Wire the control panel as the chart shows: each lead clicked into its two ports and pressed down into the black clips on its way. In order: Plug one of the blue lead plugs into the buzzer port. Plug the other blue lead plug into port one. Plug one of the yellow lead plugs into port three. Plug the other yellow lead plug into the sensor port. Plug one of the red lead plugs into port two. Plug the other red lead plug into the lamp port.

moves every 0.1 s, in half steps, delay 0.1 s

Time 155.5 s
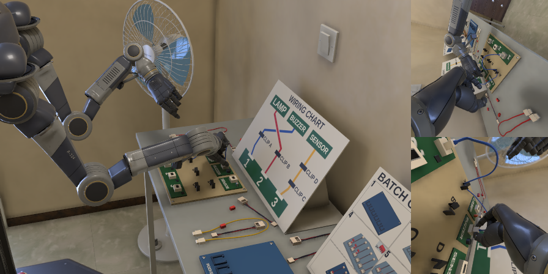C529 R517692565557579525475488596005t514533624i515560626m506545563r490543556l478542551e430669498 L476666599556581517471499596012t515472624i515435626m506456574r490460566l478460559e398669579

R498490501t501496500i500504500 Lt500498500i501504499
R497486499t501491500i499510499m500498503r500498503l501498504 Lt500501500i500499500
R497484499t500494500i499508500m500499503r500499503l500499503
R493472498494498502500t500496500m500499507r500498506l501498506 Lt500501500
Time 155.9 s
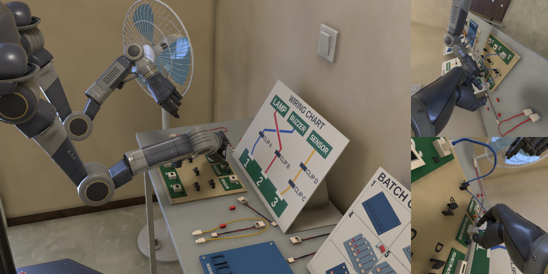C529 R517691565556579525475488596014t515526624i515567626m506544564r490542558l478541553e430669498 L476666599556581517471499596009t515471624i516437625m506456574r490460566l478460559e398669579

R489458498487496505500i500501500m500500504
R483438495482494509500l500500503e532478514
R478422491480492509500m500499504r500500502l500500502
R472412476487496500500r500500502l500500502
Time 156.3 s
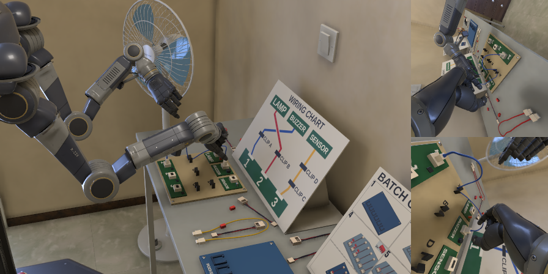C529 R514680564552583518472496596018t515524624i515570626m507544569r490541563l478540557e436665500 L476666599556581517471499596011t515471624i516436625m506456574r490460566l478460559e398669579

R472412457497498491500r500500502 L495498498
R472420440502500489500m500501502r500500502 L484492478501500497500
R477432428504500488500 L470488457502500493500
R484454412504500492500 L457482439501500491500
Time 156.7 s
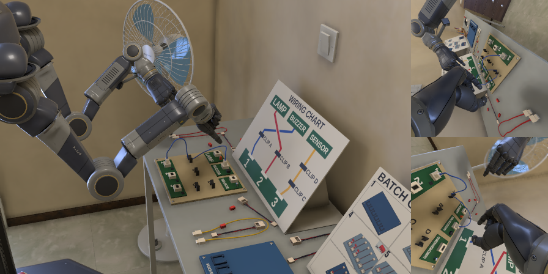C529 R509662554557580517471501596017t515524624i515570626m507543573r490541565l478539559e436666496 L474665596557580518471499596011t515471624i516436625m506456574r490460566l478460559e393671578

R491472401502500495500 L451480426502500489500
R495484396m500500501 L459482413502500489500
R497492395 L471486404503500490500
R497494395499500498500 L488490400502500493500
